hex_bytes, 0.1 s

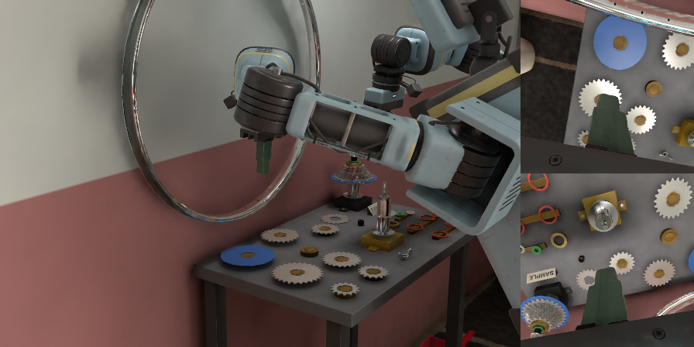R 278 358 1630, -10 99 4, -62 -3 -79, 0. L 0 380 1453, -7 99 8, 62 -2 79, 0. Base. Camera 620, 0 26 97, 100 1 0

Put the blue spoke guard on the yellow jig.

78189E8E27F47D97FDFFF82C7D58B67F6832804FFF800800800
